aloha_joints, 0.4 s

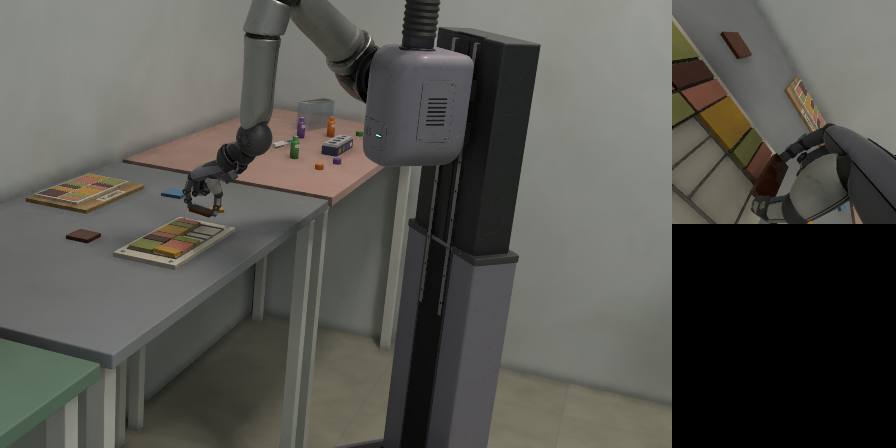R joints 133 -9 5 133 66 41 -10, 387 -211 52, -4 -17 -99, 67 -74 10, 28, tips 12 11 104, 12 67 105, 5 38 53, -8 36 47. Torso joints 770. Base. Camera 969 1488 605, -44 -84 -30, -89 44 9
[2.322, -0.158, 0.094, 2.316, 1.159, 0.722, -0.176, 0.35, 0.012, 0.011, 0.104, 0.012, 0.067, 0.105, 0.005, 0.038, 0.053, -0.008, 0.036, 0.047, 0.770, 0.000, 0.000, 0.000]

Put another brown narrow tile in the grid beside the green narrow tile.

[2.256, -0.172, 0.294, 2.089, 1.468, 0.865, -0.508, 0.17, 0.013, 0.024, 0.102, 0.014, 0.053, 0.103, 0.005, 0.038, 0.053, -0.008, 0.036, 0.047, 0.770, 0.000, 0.000, 0.000]
